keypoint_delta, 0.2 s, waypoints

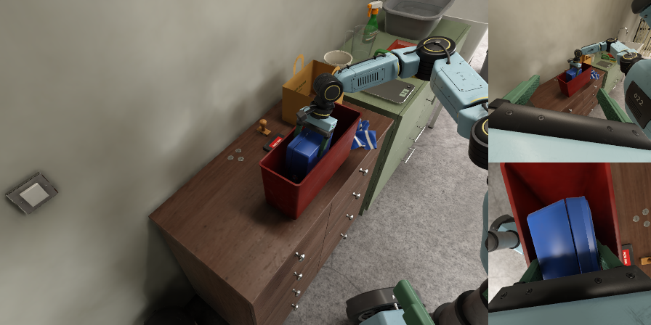R 143 758 723, -25 94 -22, -77 -6 64, 82. L 199 378 118, -12 24 96, 95 30 4, 110. Camera 971, -7 75 66, 100 9 0

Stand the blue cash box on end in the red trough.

R500500501494500506509501493 L501500499
